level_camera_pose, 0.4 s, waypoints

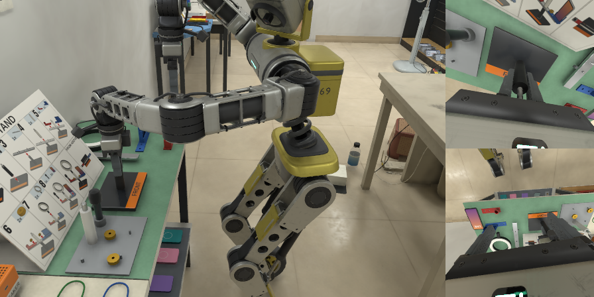R -131 379 976, 0 100 0, 12 0 -99, 110. L -285 587 855, 0 100 0, -15 0 99, 24. Base. Camera 1472, 1 52 86, 100 -1 0
R467595494500600500512500401110 L429647464500600500485500599024 B500500500

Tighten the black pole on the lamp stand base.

L429647463500600500551500586021
